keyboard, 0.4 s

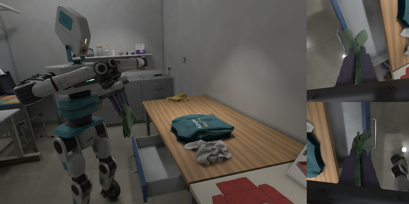R -177 320 855, 30 95 13, -95 30 1, 10. L -180 319 1007, 31 94 -12, 95 -31 4, 10. Base. Camera 1381, -1 29 96, 100 5 0

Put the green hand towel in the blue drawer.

R> s1 x4 L> x4 B 66 5 9.6
